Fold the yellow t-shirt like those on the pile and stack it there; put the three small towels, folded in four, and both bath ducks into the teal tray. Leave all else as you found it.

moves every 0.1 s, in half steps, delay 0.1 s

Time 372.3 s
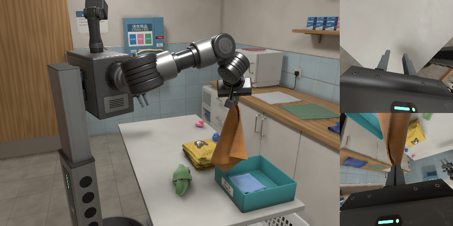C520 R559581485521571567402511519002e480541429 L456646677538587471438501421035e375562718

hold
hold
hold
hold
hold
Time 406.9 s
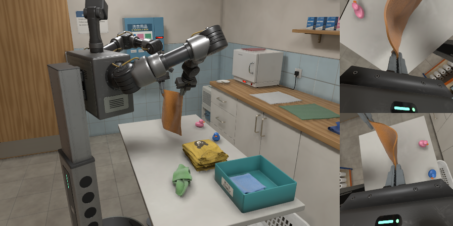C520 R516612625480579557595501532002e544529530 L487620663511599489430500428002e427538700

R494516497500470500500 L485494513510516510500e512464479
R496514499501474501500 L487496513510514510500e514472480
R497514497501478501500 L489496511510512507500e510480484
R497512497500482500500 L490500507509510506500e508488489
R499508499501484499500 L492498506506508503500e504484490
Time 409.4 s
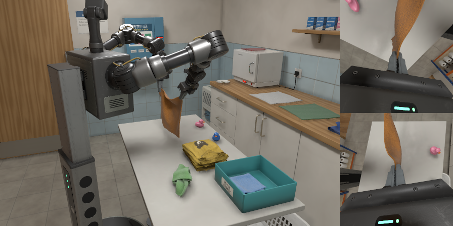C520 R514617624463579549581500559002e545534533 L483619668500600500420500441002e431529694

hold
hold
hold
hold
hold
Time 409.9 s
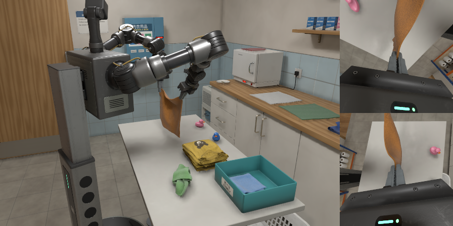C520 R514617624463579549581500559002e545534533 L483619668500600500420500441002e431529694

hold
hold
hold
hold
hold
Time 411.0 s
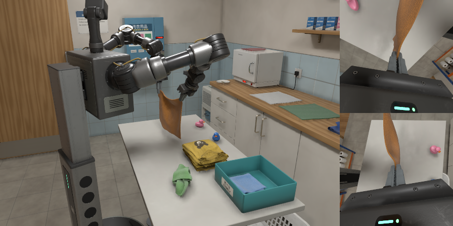C520 R514620622465579551581498559002e547537530 L480622667502600502420503440002e430530696

R479532482503502494500 L474532486504500496500
R474536481503502494500 L474534481506500494500
R471538478504502496500 L473538476504500493500
R470540479506502494500 L471538475504502493500
R467542476506502494500 L470542476503500494500
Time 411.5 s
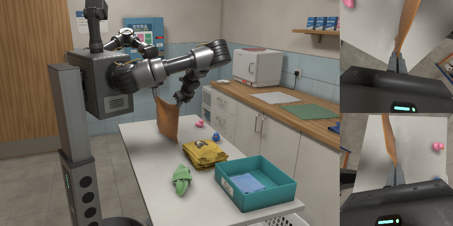C520 R509628617469579554582493557002e548543528 L474630664507600505420508440002e429535698

R467544476504502496500e510546493 L470544476504500496500
R466546475504502496500e510560490 L469546475504500496500
R467546474503502494500e507558496 L467546474504500496500
R466546472503502494500 L464546474504500496500
R464546474504502496500 L464546474503500494500e525532488
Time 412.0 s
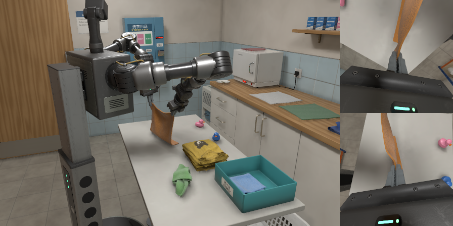C520 R501639611474578557582487555002e550554526 L467640658511599508421514441002e433542698

R463548472 L463546472503500494500
R463546472503500497500 L463546472
R464544474 L463544472
R463544472 L464544474
R464542474 L464542474
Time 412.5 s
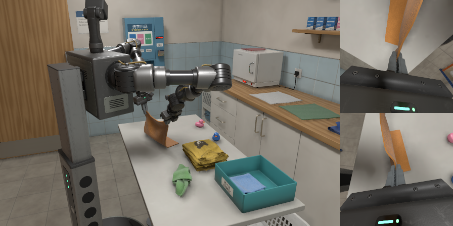C520 R492650605476577559582484554002e551567525 L458652651514599510421517441002e439551695

R467540474 L466540475
R467536474 L467536474
R469532475e491558480 L469532475
R470528476497500503500e493550482 L470528476500502503500
R471524478496498504500 L470524479497500506500
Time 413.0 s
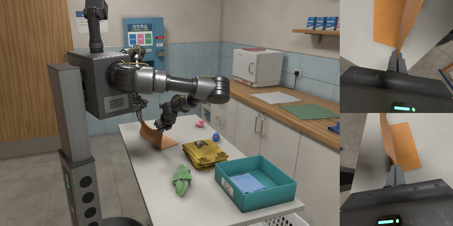C520 R484660599476577559582484554002e549581523 L450661645514599510421517441002e445562691

R471522481494498506500 L471522481496500507500
R474518483496498504500 L476518482494500506500
R480514486497498506500 L480514486496500504500
R484510488499498504500 L484510488497500503500
R491506492 L491506492
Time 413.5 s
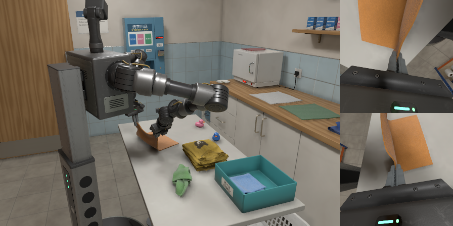C520 R478665594472578556582489556002e548588521 L443666641509599507420512441002e447569689

hold
hold
L499500501499500501500
hold
hold
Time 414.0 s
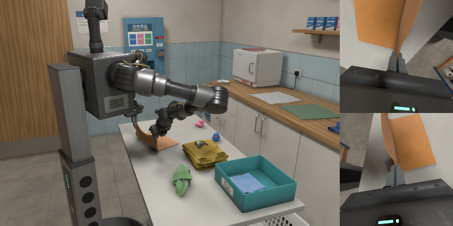C520 R477665593471578556582490556002e548589520 L442667640508599506420511441002e447570688

hold
R504498504496500504500 L504498504499500501500
R511494508492502506500 L509498508497500503500
R520492517489504509500 L513498513496500507500
R524492521489504511500 L514500514494500509500
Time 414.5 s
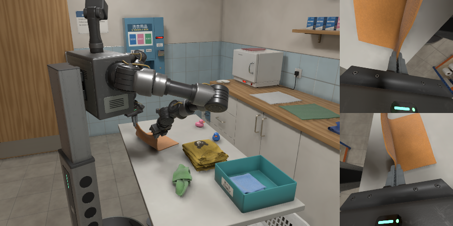C520 R478665594470579554583493556002e548587522 L443667640507600505420509441002e445569690

R529494522485506516500 L519498518492500511500
R531494522483506517500 L520498520490500510500
R533496526480508520500 L524498521489500511500
R536498529479508522500e502464530 L524500524489500514500
R537504531475512517500 L530500526488500516500
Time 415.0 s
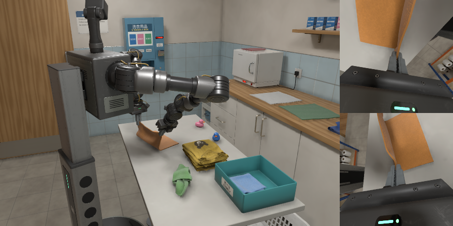C520 R484664599462580546585510552002e550578527 L447666645499600499420498440002e438567697

R537510531473514513500 L532502528488500516500e487488510
R537518531472516512500 L532508528488500516500
R537524531472518512500 L532514528488500516500
R536528529470518510500 L533520529488500516500
R533530529470518510500 L533526529488500516500
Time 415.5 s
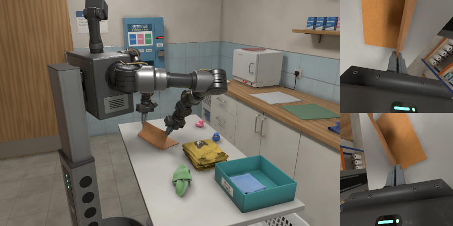C520 R493666607456584533588531537002e549574538 L455668651485598489421481441002e435566700

R532530528470518508500 L532530528489500517500
R530530526472520506500 L530530526489500517500
R527532524472518503500 L531530525489498514500
R524534521475518503500 L529532525490498513500
R520534517476516502500 L523534522493498510500
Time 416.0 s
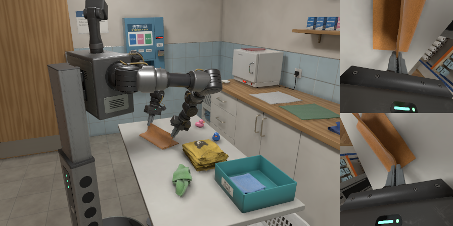C520 R501673613454587520589543516002e545576550 L462674657473594480424466444002e439572696

R519532515477516503500 L519532518493498510500
R516532512480514503500 L514532514494498509500
R513532510484514502500 L513528510497500506500
R510528507487510502500 L509524506499500504500
R507520504490508502500 L506518503
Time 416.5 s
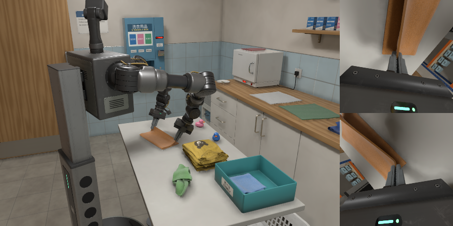C520 R505682617453588509588547494002e540581560 L468683662465590473429456445002e445579689

R504512501 L501512501499500501500
hold
L500500500
hold
hold
R500498500499500496511 L501498501501500499511
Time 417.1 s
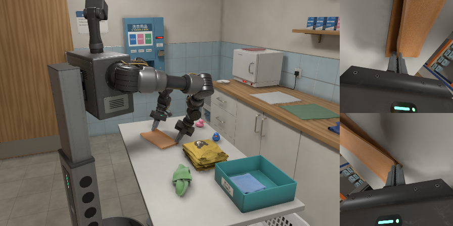C520 R506685617453588507587548489002e538584563 L468685662464589473429455446002e447581687

R503496500496500490519 L501496501503500497521
R506494500497500486500 L503494503506500494500
R506494500498500484516 L504494504507500490511
R510494498497500480500 L511494508511500486500
R514494497497500477500 L516494512515500481500
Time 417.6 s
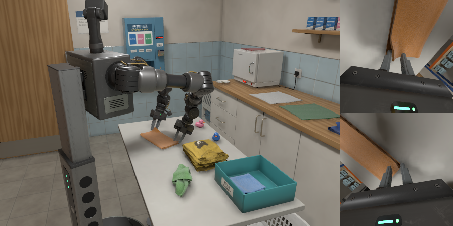C520 R508684617461592505591539488024e538581564 L469684663469592476427461444025e445580689

R518490498495500473500 L523490517517500477500
R518484498497500472500 L523484517518500476500
R514472500498500470500 L519474515517500477500
R510468498497500472500e490458521 L513468510515500479500
R501470501497504483500e490466521 L506468508510500484500
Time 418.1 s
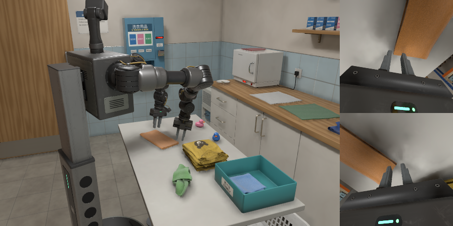C520 R512680617483598503598517487024e537574567 L474680667486598490422483440025e441575694

R493480504497508492503 L496474507504500490503
R487484507497512497500 L486474512500498492500
R483482512499514496504 L483470512497498492504
R479476513499518496500 L479466513498498490500
R473474516499520496500 L476460513498498487500
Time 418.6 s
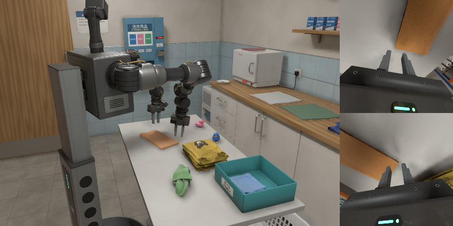C520 R509675619490599502597510479028e535569571 L472673669495600492421491439029e434569700

R471476516497524494500 L475458515497496486500
R466480517497526494504 L475458515493494485500
R463486518497526494500 L476460513490490485500
R462490519496528496503 L475458515487488485503
R458496520497528497500 L476458513487488485500
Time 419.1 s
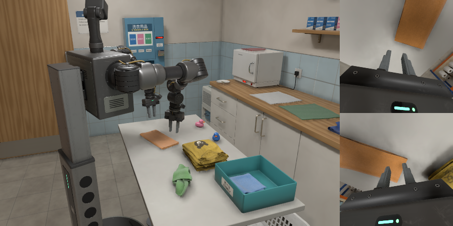C520 R502670623495600501591505459035e531567576 L466663672508599487424498435029e418563709

R458500520499530496500 L475458512487490485500
R456502522500530497500 L476462510487490485500
R455502520500530497505 L479462510487490485500
R456504519499528499500 L479466510487490485500
R455506518497526497500 L482468510487490485500
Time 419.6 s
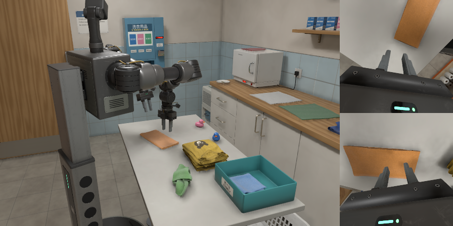C520 R491670628497600501578503438040e525570584 L461654675522595478430500428032e398561716

R458508518497524497500 L485472507488490486503
R461508515500522497503 L486476506490490487500e441498504
R465510513500520497500 L487480504490492487500e446496501
R469510512500518497500 L490484504491492489500e453498499
R476510510499514499500 L493488502493494493500e462504502
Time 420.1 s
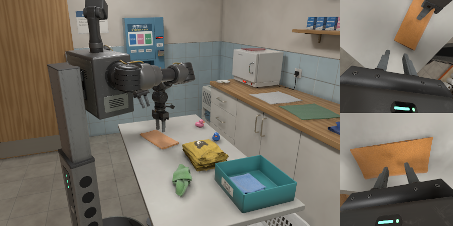C520 R482672632500600500565500424043e517574590 L457648677535589472436501423035e381560718

R482506507500510500500 L494490503494496494500
R489506503500506500500
hold
R500500500
hold
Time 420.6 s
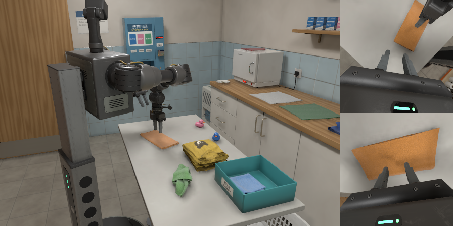C520 R478674633500600500559500420043e514576593 L456646678539587470438501422035e375561718

hold
hold
R500506500
R500514500
R500526500
R500532500
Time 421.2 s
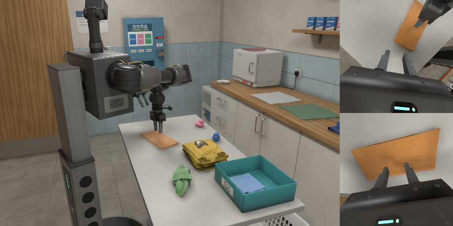C520 R479675633500600500560500420043e514577593 L456646678538587470438501422035e375561718

R499538499500502500500e490518504
R499538499e492522500
R500538500e492524500
R500534500
R501530499
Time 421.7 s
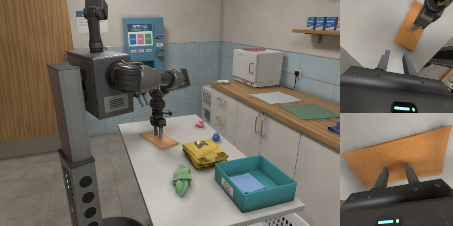C520 R479684633500600500559500419043e511582593 L456646678538587470438501422035e375561718

R500520500
R499512499
hold
R500508500500500500494
hold
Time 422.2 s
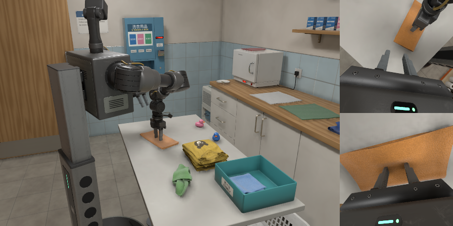C520 R479687633500600500559500419043e510585593 L456646677538587470438501422035e375561718

R499506499500500500494
hold
R501508499500500500493
hold
R501506499
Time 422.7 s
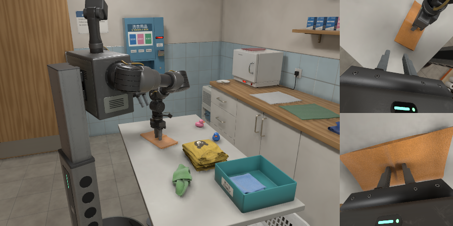C520 R478687633500600500559500419031e510585593 L456646678538587470438501422035e375561718

hold
R501508499500500500494
hold
hold
hold
R501506499500500500493
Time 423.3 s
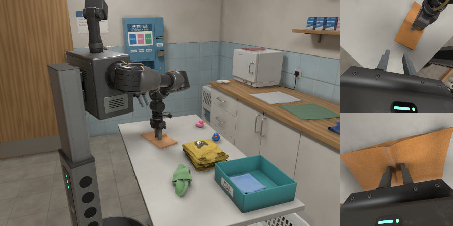C520 R478687633500600500559500419026e511585593 L456646677538587470438501422035e375561718

hold
hold
hold
R501508499499500501493
hold
R500508497500500500492
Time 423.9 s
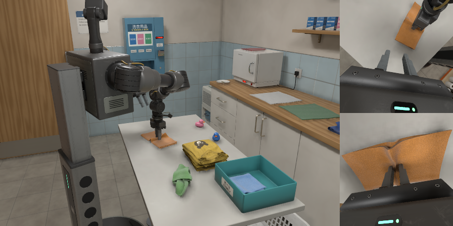C520 R478687633500600500559500419015e511585593 L456646678538587470438501422035e375561718

R501508499500502500492
hold
hold
R500508497499500499495
hold
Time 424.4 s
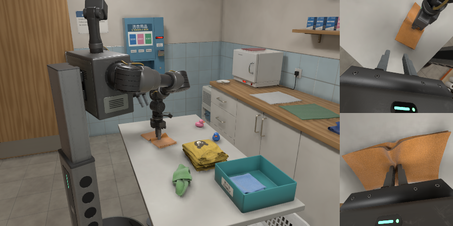C520 R478687634500600500559501419010e511585593 L456646678538587470438501422035e375561718

hold
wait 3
R501500499
R501490499
R501478499
R501468499
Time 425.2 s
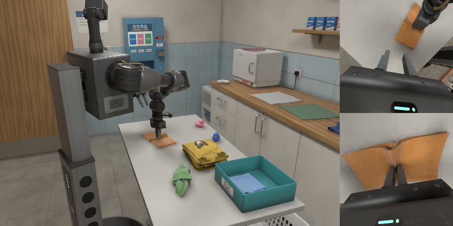C520 R479686633500600500559500419008e511585593 L456646678538587470438501422035e375562718

R501460499
R501456499
R501458499
R501462499
R501468499
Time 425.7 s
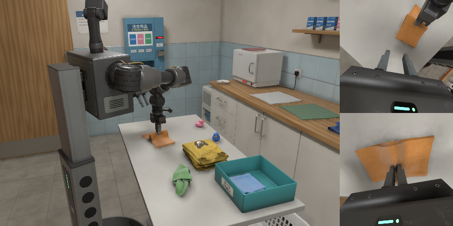C520 R479677633500600500559500419008e513579593 L456646678538587470438501422035e375561718

R500474500
hold
hold
hold
hold
hold
